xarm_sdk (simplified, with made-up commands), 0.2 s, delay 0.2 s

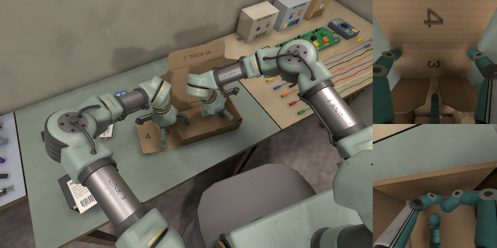R 516 -104 28, 0 -49 -87, -76 57 -32, 15, tips 0 8 141, 16 10 108, -16 10 108. L 521 125 20, 0 -10 -100, 87 49 -5, 133, tips 0 74 147, 65 -38 146, -65 -38 146. Base. Camera 93 215 763, 49 -19 -85, -34 -94 1
right.set_servo_cartesian([516.3, -104.1, 28.5, -159.8, -22.0, -134.9])
right.set_gripper_position(88)
right.move_thumb(0.0, 8.1, 141.1)
right.move_index(16.4, 9.6, 107.9)
right.move_middle(-16.2, 9.6, 108.1)
left.set_servo_cartesian([520.7, 124.6, 20.0, -177.2, 5.0, 119.3])
left.set_gripper_position(798)
left.move_thumb(0.0, 73.9, 146.9)
left.move_index(64.7, -38.4, 146.5)
left.move_middle(-64.9, -37.5, 146.3)
base.move(0.0, 0.0, 0.0)

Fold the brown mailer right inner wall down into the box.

right.set_servo_cartesian([514.9, -126.6, 24.8, -159.7, -22.6, -135.2])
right.move_thumb(0.0, -9.9, 150.5)
right.move_index(16.6, 9.7, 107.8)
right.move_middle(-16.0, 9.2, 107.7)
left.set_servo_cartesian([518.2, 126.1, 1.6, -176.0, 6.8, 119.5])
left.set_gripper_position(791)
left.move_thumb(0.0, 76.1, 146.1)
left.move_index(60.9, -36.1, 147.4)
left.move_middle(-65.0, -37.5, 146.2)
